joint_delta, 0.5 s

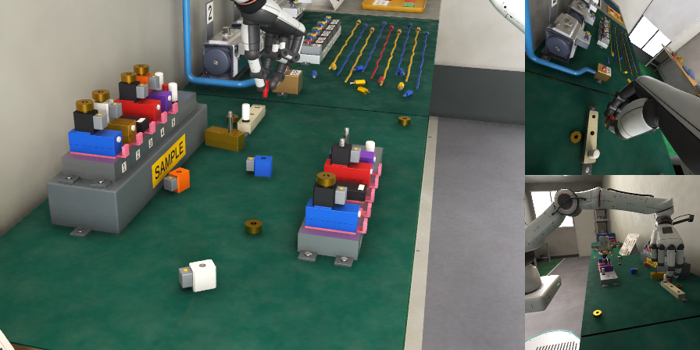R joints 7 47 54 -70 108 74, 729 -213 92, 1 0 -100, -36 -93 0, 2, tips 21 56 176, 34 79 177, 8 80 178, -14 60 80, -31 60 73. Torso joints 396. Base. Camera 350 1157 517, 24 -88 -41, -96 -27 2

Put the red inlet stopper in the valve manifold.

R431312792542440641498t503527489i497488495m500486493r499502499l501500500 B500500500
